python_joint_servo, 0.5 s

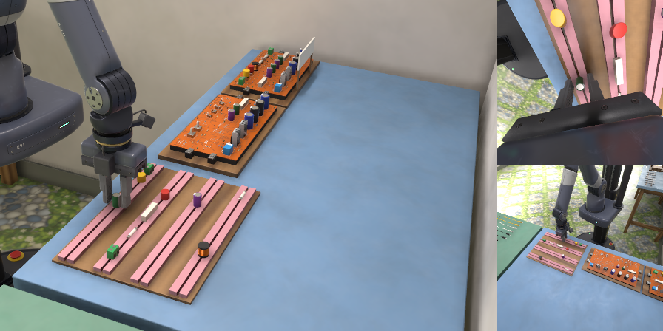R joints 5 43 106 0 31 74, 431 -30 25, 0 0 -100, 98 20 0, 29. Torso joints 514. Base. Camera 1107 -740 696, -41 75 -52, 85 52 6
arm.servo_j([0.082, 0.743, 1.856, 0.000, 0.545, 1.289])
arm.gripper.move(0.029)
torso.move(0.514)
base.move(0.000, 0.000, 0.000)

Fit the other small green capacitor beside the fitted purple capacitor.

arm.servo_j([0.082, 0.745, 1.854, -0.001, 0.547, 1.289])
arm.gripper.move(0.000)
